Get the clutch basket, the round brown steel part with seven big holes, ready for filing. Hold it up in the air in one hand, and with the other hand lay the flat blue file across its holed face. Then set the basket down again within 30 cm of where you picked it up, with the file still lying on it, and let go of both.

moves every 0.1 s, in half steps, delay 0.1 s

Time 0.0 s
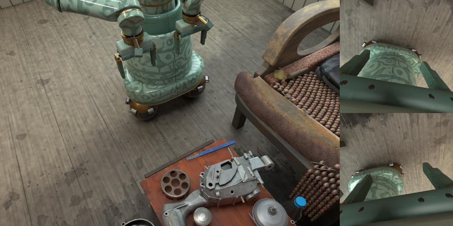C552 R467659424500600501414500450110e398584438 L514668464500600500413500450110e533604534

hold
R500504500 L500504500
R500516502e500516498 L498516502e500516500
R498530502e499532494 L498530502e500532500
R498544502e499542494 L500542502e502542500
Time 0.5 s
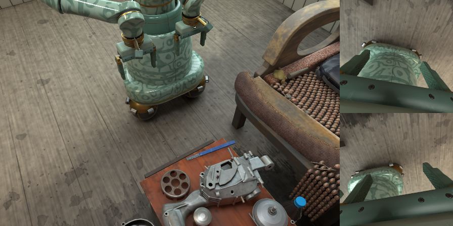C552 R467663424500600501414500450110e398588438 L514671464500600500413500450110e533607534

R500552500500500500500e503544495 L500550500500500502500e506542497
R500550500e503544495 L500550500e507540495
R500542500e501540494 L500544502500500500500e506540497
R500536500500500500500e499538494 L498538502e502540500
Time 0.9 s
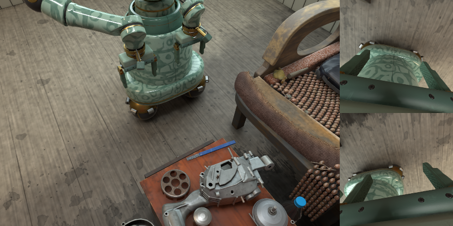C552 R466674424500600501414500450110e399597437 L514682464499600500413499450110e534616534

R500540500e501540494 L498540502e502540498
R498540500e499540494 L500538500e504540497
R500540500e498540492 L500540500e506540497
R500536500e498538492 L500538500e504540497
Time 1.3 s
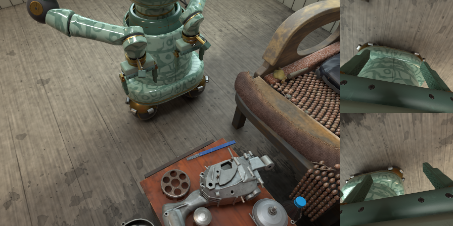C552 R466683424500600502413500450110e398606435 L514691464499600500413500450110e535625534

R500536500e498538492 L502536500e504540497
R500532500e498538492 L502530498e502540500
R502518498e497528493 L502520498500500498500e498532500
Re497512494
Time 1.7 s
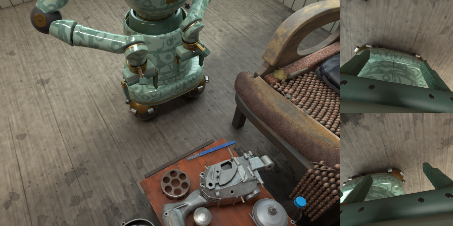C552 R467689424500600501414500450110e398614433 L514698464500600500413500450110e535633533

L500500500
R500500502
hold
hold
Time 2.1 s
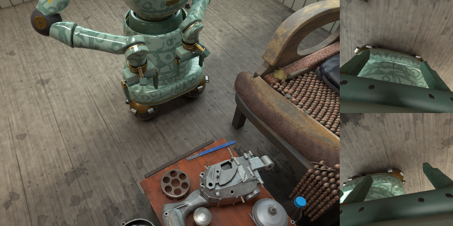C552 R467689424500600501413500450110e398614433 L514698464500600500413500450110e535633533

R502500491496500499500 L505500493498506500460
R507502482493500497500 L509498484498512500460
R510504469491500494500 L517498470496522501460
R514504457488500492500 L523496459496530501462
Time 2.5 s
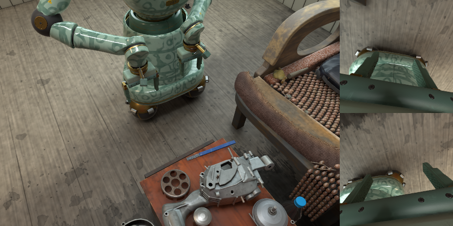C552 R468690420502600497413500450110e398614433 L516698460500600498409499458070e538634531

R517502450486500492500 L527496452494534501500
R519502450486500492500 L527496450494536501500
R518504448486500492500 L527496450494536501500
R518504448484500491500 L527496450494536501500e544502455
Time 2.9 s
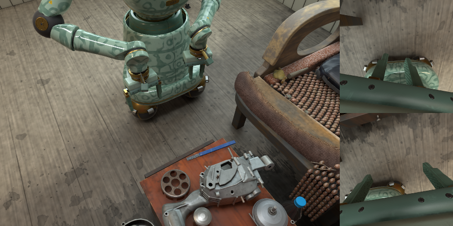C552 R472691408508599487413500450110e400615431 L522697449498600495401498484035e545635522

R518504448484500491500 L529496450494536501500e546498454
R518502448484500491500 L529496450494536499500e542496455
R518502448484500491500 L529496450494536499500
R518502448486500490500 L529496450494536501500
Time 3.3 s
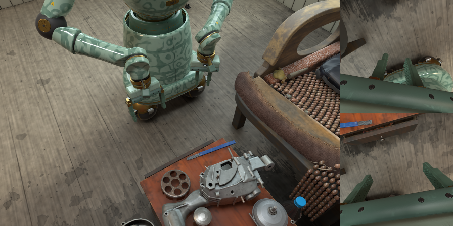C552 R476692397514596476413500450110e403616430 L529696438497600491401498512035e555635512

R518502448486500492500 L527496450494536501500
R516502448484500493500 L527496450494536501500
R516502448484500491500 L527496450494538501500
R518502448484500491500 L529494450494538501500
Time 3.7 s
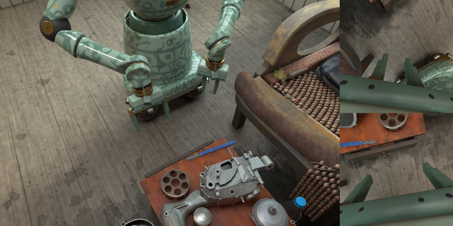C552 R480693385520592465413500450110e406617429 L535696427493599489408498540035e562632502

R518502448486500490500 L529496450494536499500
R518502448486500490500 L529498448493534497500
R517502450484500491500 L530500445493534495500
R517500450484500493500 L532500445491534494500
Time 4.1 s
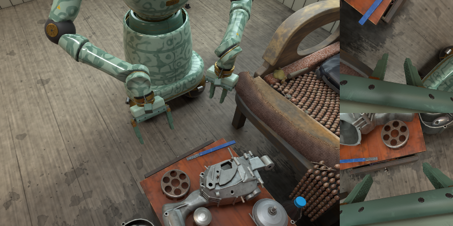C552 R484694373526586456413500450110e410619427 L541696415492599486423502563035e566627491

R516500448484500493500 L534502443488534492500
R518502448486500490500e522504488 L533504441488534490500
R517502450486500490500e524504487 L535504440488534488500
R517500450484500491500e525506491 L536504442490534488500
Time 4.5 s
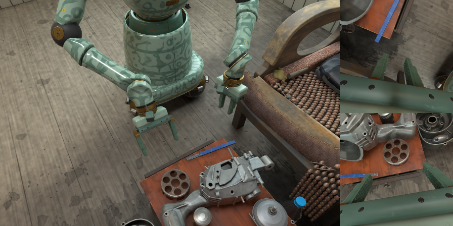C552 R488694361531579447413500450110e415620425 L548697402495598480442513581035e568621481

R517500452484500493500e527508495 L532504443490532490500
R516500456486500492500 L529504448490530490500
R512500467491500494500 L523502459490522492500
R506498478493500497500 L514500475493514495500
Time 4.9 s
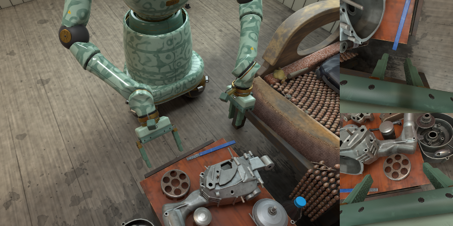C552 R492695352535572439413500450110e421621423 L555698391497597475462522590035e565614471

R502498491 L506500489
R500500498
L500500500500500500500
hold
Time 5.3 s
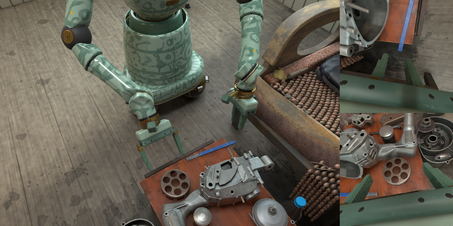C552 R492695350535571438413499450110e422622423 L556698389497596474465524591035e564613469

hold
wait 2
L498498502
hold
hold
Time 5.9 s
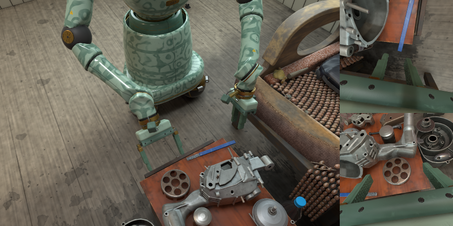C552 R492695351535571438413499450110e422622423 L555698390497596473465524591035e564613469

hold
R500504500e502510508 L500504502e500506502
R498518502e506530519 L498518502e501526504
R499536504e507552525 L498536502e501550506
R500550502502500500500e513562526 L498550502502500500500e501562504
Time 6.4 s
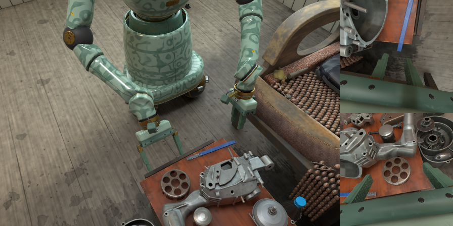C552 R492698351535571439413500450110e423628427 L555701390496596474465523591035e564619470

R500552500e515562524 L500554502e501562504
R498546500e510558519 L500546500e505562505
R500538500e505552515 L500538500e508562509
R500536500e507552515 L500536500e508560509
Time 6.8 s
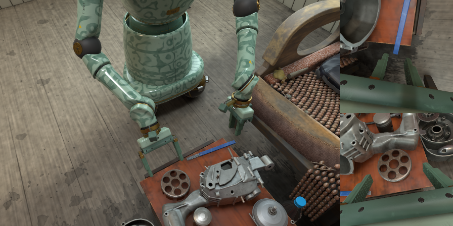C552 R492709351535571440414500450110e425641430 L555712390496597475465523591035e565632471

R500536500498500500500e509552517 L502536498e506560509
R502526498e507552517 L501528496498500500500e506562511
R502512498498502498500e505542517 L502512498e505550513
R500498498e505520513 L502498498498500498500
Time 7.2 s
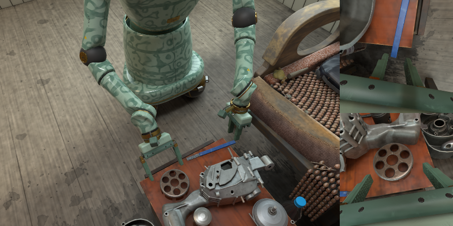C552 R492716351535571439413500450110e426651434 L555719390496597474465523591035e567645474

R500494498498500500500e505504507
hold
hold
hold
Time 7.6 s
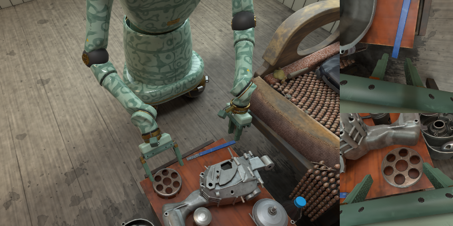C552 R492716350535570438413500450110e427652435 L556719390497596473465524591035e566645474

R494500501 L500504500502500500496
R490502502 L501510496
R484508501 L500516492502500502500
R482514499 L500520490502498502500
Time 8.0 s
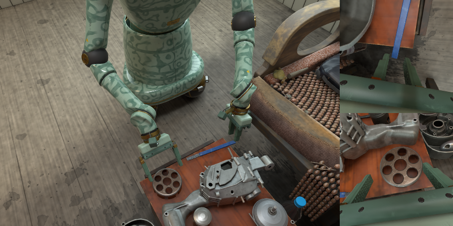C552 R490716351535570438413500450110e426651435 L556720389497597474465523591031e566644471

R489524498 L500522490502498502500
R497532494502500500500 L501520494502500500500
R504528487 L501516496502500500500
R511520482 L500514498
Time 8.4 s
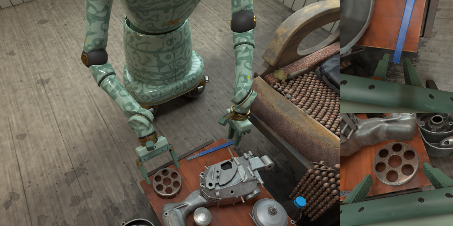C552 R488722349535571439413500450110e428651432 L556725387496597476464521591031e563640465

R512512479 L502514498
R512504479 L500514498
R509502484 L500508498
R506502489 L500504500
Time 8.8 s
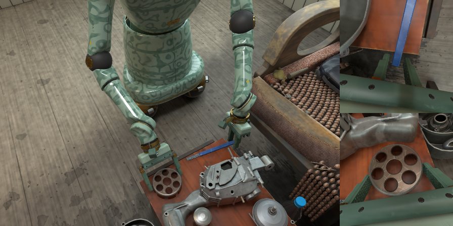C552 R491725345535571439413500450110e432651428 L556728386496597477464520591031e561637461

R503500495
hold
R500498500500500500460 L500498500500500500469
R500498500500500500460
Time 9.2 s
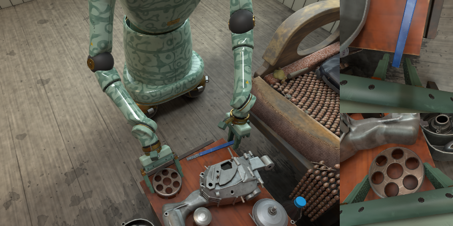C552 R492725344535571439413500450110e433651427 L556729386496597477464520591031e561637461

R500498500500500500460
R500498500500500500490
R500498500500500500490
R500498500500500500490
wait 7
R498496502
hold
hold
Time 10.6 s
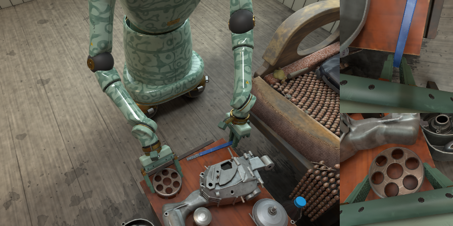C552 R492725344535571439413500450107e433651427 L556729386496597477464520591014e561637461

R500498500
R500496500
R500490502 L498488502
R499482504 L498476502
R496470509 L497458505
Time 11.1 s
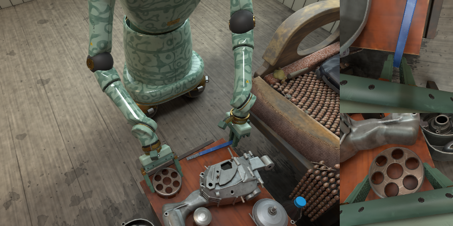C552 R492723344535571439413500450107e432651428 L556727387496597477464520591014e562639463

R494460513 L498438509500498500500
R498458521 L498426513500494500500
R502460530 L500420512500492500500
R503462538 L500416512500490500500
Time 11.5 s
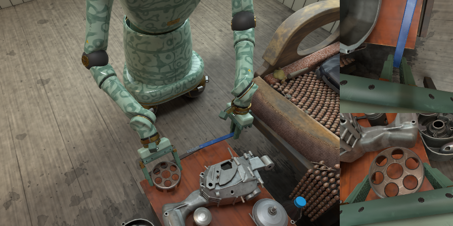C552 R491715349535571439413500450107e426651433 L556711389497597476461521590014e566645473

R504462542 L501416514500490500500
R504464542 L501416516502490500500
R506464542 L501416514502490502500
R508466543 L491426508502490502500
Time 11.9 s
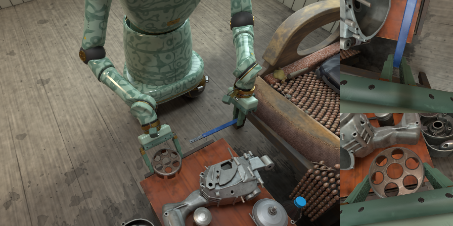C552 R492707358535571439413500450107e423652441 L556693392499597476454521586014e565648477

R512468542 L480444500502492500500
R522472539 L461468489
R530474537 L448488482500498500500
R533476534 L441502477
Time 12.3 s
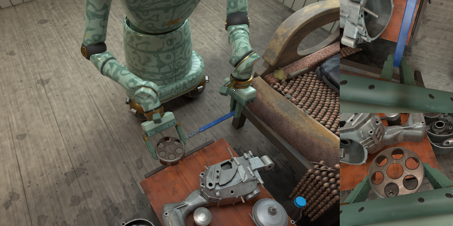C552 R496701367535571439413500450107e424653449 L549685390500597477451520585014e559646474

R532478530 L438506475
R525484524e515504513 L441510479
R516490517e507502507 L448512482
R508494509 L454512484
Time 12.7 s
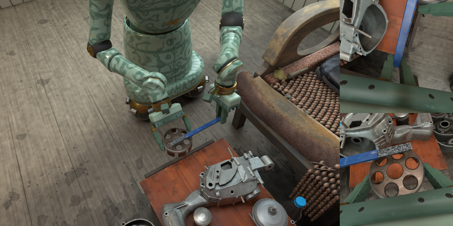C552 R502698372535571439413500450107e427654452 L536688385500597477451520585014e553643468

L461512487e497488484
L468508492e507488484
L481506496e506492491
Le504496497
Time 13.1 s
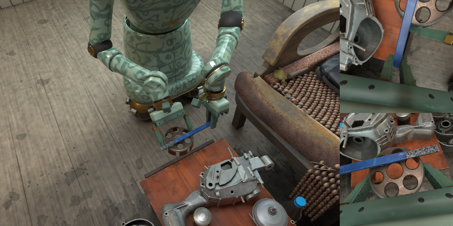C552 R502698372535571439413500450107e428654452 L529690383501597477451521585014e552641465

hold
hold
hold
L498500500
L496502499
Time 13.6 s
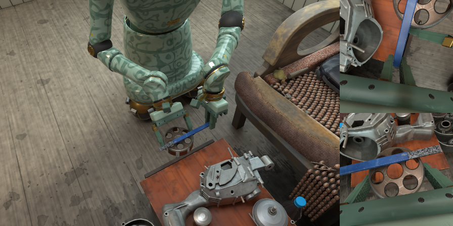C552 R502698372535571439413500450107e428654452 L529691383500597477451520585014e552640465

L494504499498500502500
L494506499
L496506499
L493504497
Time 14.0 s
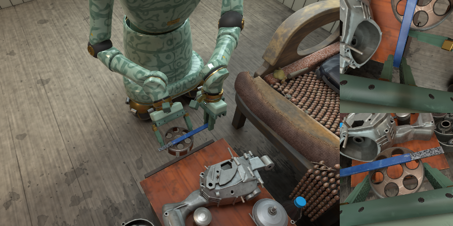C552 R502698372535571439413500450107e428654452 L528692382499597476451520585014e552640464

L493506497
L493506497
L493506497498500502500
L496504499
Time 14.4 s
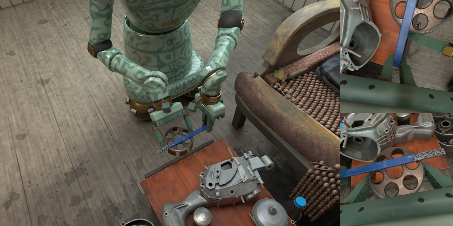C552 R502698372535571439413500450107e428654452 L526694382499597476450520584014e551639464

L498506500
L500506502
R500496502 L500496502
hold
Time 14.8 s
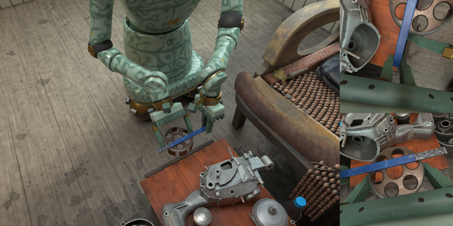C552 R502698372535571439413500450107e428654452 L526694382498597476450520584014e552640464

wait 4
L500498500500500500514
hold
hold
hold
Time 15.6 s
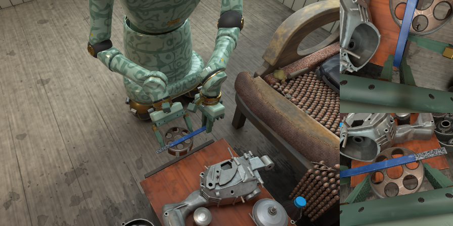C552 R502698372535571439413500450107e427654452 L526694382499597476450520585014e551639464

hold
hold
L503498504
R500496500 L510494508
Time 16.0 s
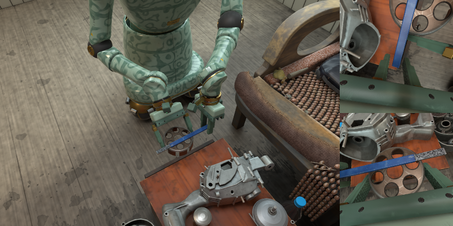C552 R502698372535571439413500450107e427654452 L526694382498597476450520585028e552640464

L521488512
L536482520
L548474527
L557466534
